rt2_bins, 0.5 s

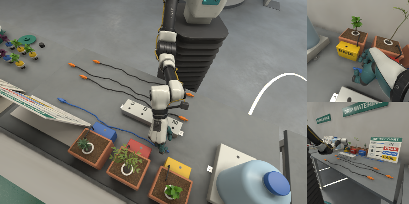R 658 -251 59, 24 42 -88, 87 -50 0, 15, tips 17 26 106, 17 68 107, 6 44 74, -10 40 66, -22 39 60. Base. Camera 840 -390 681, -54 13 -83, 10 99 9

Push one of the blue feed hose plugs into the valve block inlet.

0 132 112 94 128 128 126 245 129 133 127 129 123 126 128 128 127 128 128 127 128 128 127 128 128 128
